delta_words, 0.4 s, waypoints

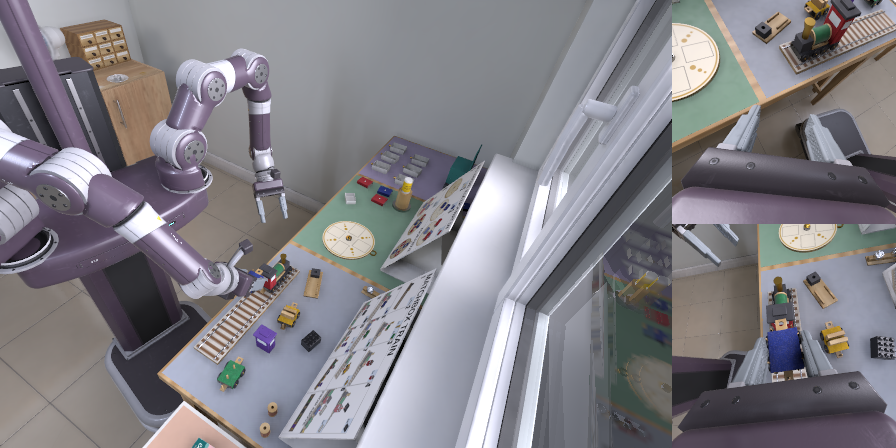R -149 759 587, 30 74 60, 89 0 -45, 47. L -130 816 893, 26 73 -63, -92 0 -38, 64. Base. Camera 891, 6 68 73, 100 -9 0

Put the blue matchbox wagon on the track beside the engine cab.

R left 3 down 69 tipaway 4 cw 2 tipright 2 close 4 L right 0 cw 1 B500500500
